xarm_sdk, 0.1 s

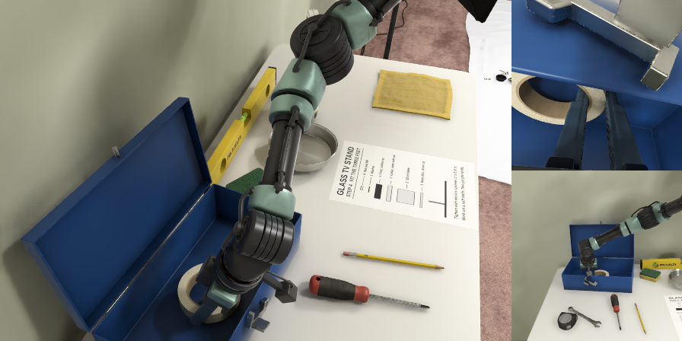R 608 93 32, 29 -32 -90, 74 67 0, 17. Camera 748 497 711, -39 -64 -67, -85 52 0
arm.set_servo_cartesian([608.0, 92.8, 32.1, 179.8, 25.7, 132.0])
arm.set_gripper_position(180)

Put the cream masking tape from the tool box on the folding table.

arm.set_servo_cartesian([608.2, 92.6, 67.7, 179.9, 25.7, 132.1])
arm.set_gripper_position(118)
